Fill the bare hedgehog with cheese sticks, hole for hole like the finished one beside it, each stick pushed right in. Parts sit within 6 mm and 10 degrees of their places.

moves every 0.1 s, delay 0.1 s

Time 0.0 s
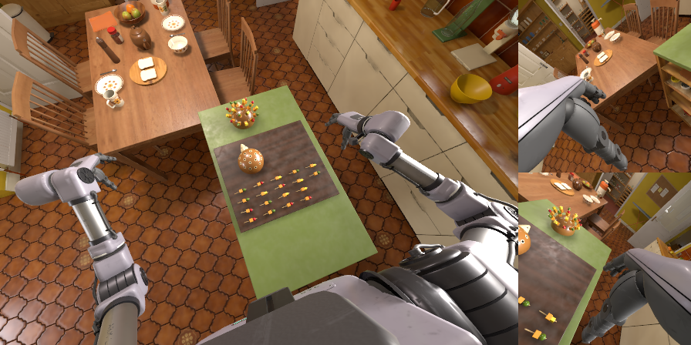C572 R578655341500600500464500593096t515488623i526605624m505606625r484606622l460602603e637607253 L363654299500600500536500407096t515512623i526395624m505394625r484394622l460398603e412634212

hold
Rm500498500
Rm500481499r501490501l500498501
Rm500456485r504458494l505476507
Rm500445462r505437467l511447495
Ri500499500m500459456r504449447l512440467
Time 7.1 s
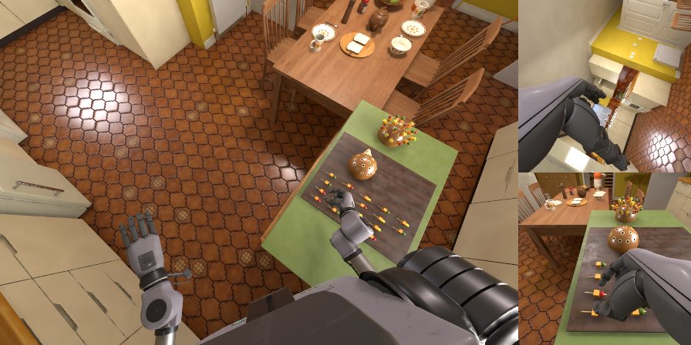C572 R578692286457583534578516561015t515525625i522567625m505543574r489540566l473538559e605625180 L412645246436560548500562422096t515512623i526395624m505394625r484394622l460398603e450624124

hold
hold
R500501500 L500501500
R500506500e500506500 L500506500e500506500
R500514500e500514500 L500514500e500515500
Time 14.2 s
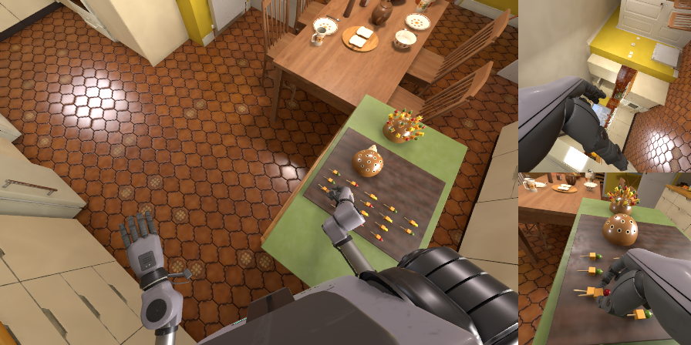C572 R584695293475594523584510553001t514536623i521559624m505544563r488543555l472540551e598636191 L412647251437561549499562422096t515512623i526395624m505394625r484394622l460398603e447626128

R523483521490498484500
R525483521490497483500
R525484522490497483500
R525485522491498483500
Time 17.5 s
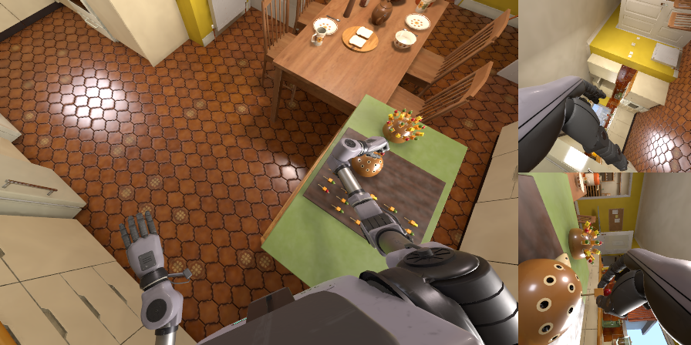C572 R636679332574558466559469575001t514536623i522559624m505545563r488543555l472540551e595645250 L412647251437560549499562422096t515512623i526395624m505394625r484394622l460398603e447626128

R500506498
R500507497
hold
R500505498
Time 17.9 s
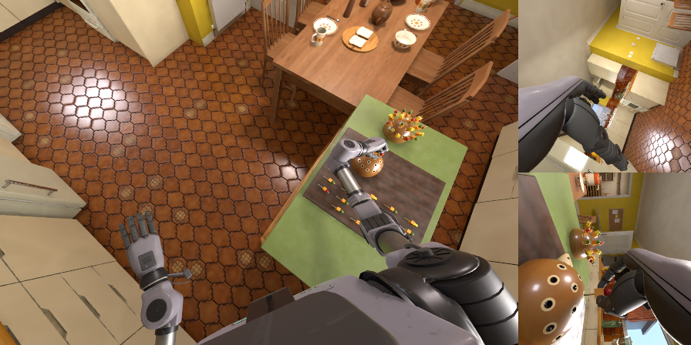C572 R636681331574558466559468575001t514536623i522559624m505545563r488543555l472540551e595645250 L412647251437560549499562422096t515512623i526395624m505394625r484394622l460398603e447626128

hold
hold
R500504498t507517494
R500506498t507517493i498481491
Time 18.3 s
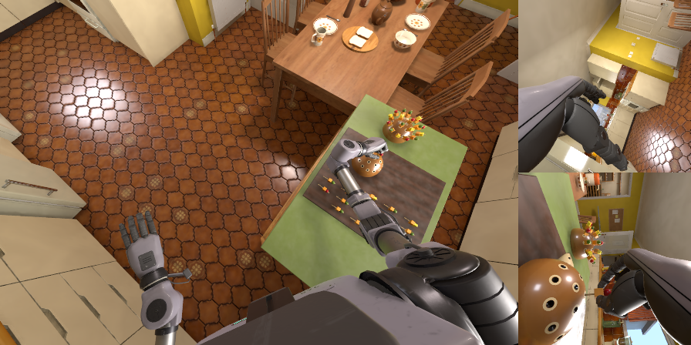C572 R636681332574558466559468575001t514536623i522559624m505545563r488543555l472540551e595645250 L412647251437560549499562422096t515512623i526395624m505394625r484394622l460398603e447626128

R500508497
R500509497
R500508497
hold
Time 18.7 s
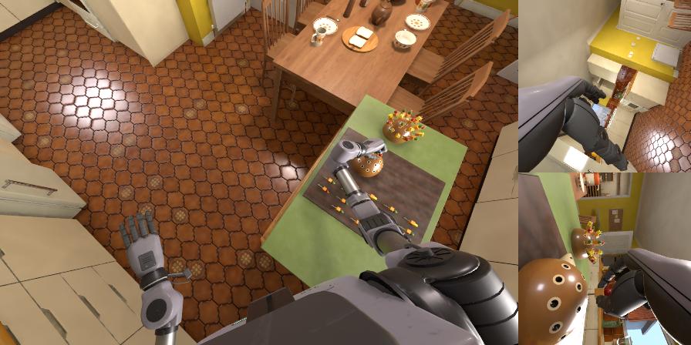C572 R635682331575557466559468574000t514536622i522559624m505545563r488543555l472540551e594645250 L412647251437560549499562422096t515512623i526395624m505394625r484394622l460398603e447626128

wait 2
R500505498t504508497i499490496
R500503499t501500500i500499500
R500502499t500499500i500501500
R500500500
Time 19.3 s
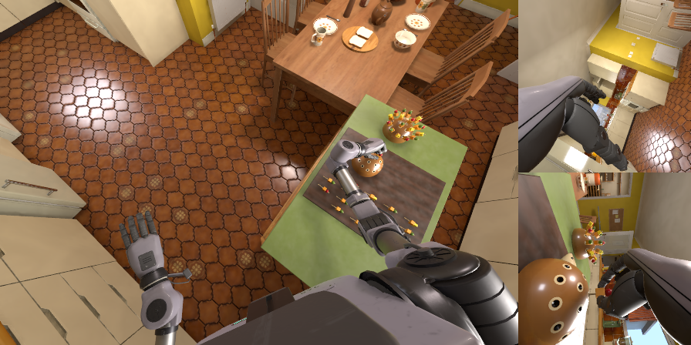C572 R635683331574558466559469575003t513535623i522561625m505545563r488543555l472540551e594645250 L412647251437560549499562422096t515512623i526395624m505394625r484394622l460398603e447626128

R501498500t501500500i500500499
R500497501t501499500i500501500
R498496501
R495495502
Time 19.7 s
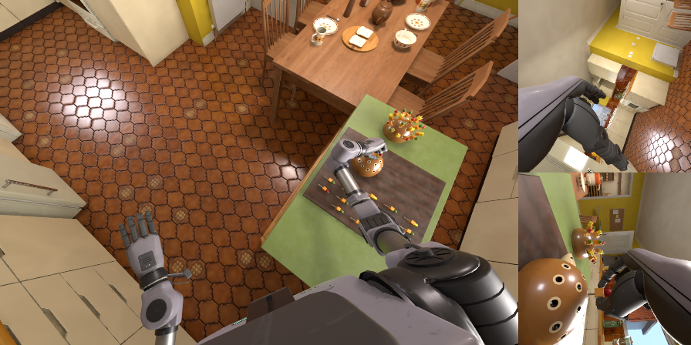C572 R635681332574558466559469575005t514533623i522562624m505545563r488543555l472540551e594645251 L412647251437561549499562422096t515512623i526395624m505394625r484394622l460398603e447626128

R492492504
R489490505501500501500
R488492503503500504500t500498500m500499503r500499503l500499502
R489495499505500508500t501495501i500503500m500500506r500499505l501498505
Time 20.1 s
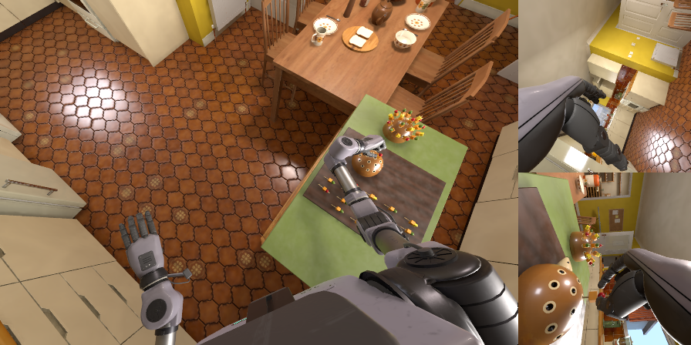C572 R631678333573560467560469574005t514533623i522562625m505545564r488543556l472540551e593646251 L412647251437560549499562422096t515512623i526395624m505394625r484394622l460398603e447626128

R489497495507500511500t501493502i500504501m500500506r500499506l501497506
R488499493509499513500i500504501m500500506r500499505l500498506
R487503490510499515500m500499505r500499505
R487505489509500516500m500499504r500499504
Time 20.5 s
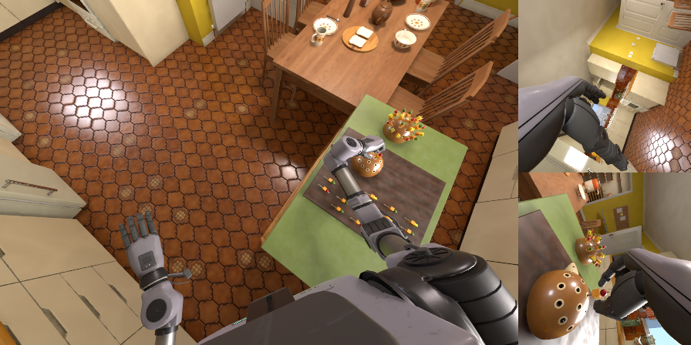C572 R625679331559577477565471571014t515526625i522566626m505544572r489541563l473537558e597645245 L412647251437561549499562422096t515512623i526395624m505394625r484394622l460398603e447626128

R487506488509500516500t500499500i500501500r500499503l500500501
R486508488509500517500l500500501
R486510486509501517500m500500501
R485510486509501517500
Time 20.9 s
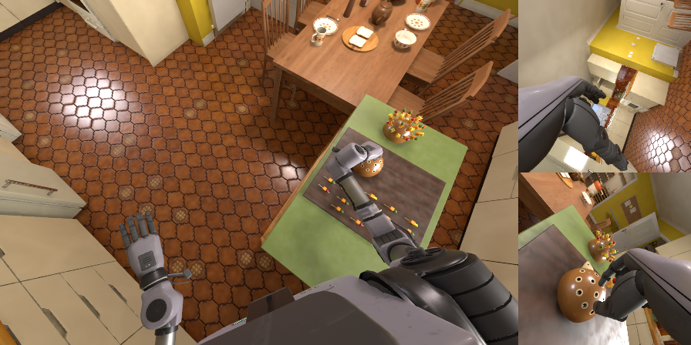C572 R618683326538592489571479567015t515526624i522567626m505544574r489540566l473537559e605643236 L412647251437561549499562422096t515512623i526395624m505394625r484394622l460398603e447626128

R484511486508501517500
R484512486508501517500
R484511485508501517500
R484511485508501518500
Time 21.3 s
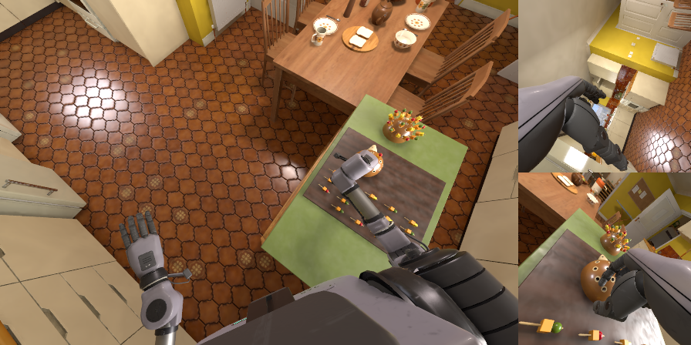C572 R610688320513599501576489564015t515526624i522567626m505544574r489540566l473537559e612638226 L412647251437561549499562422096t515512623i526395624m505394625r484394622l460398603e447626128

R485512485508501517500
R485512485508501517500
R485512485508501518500
R485511486509501518500
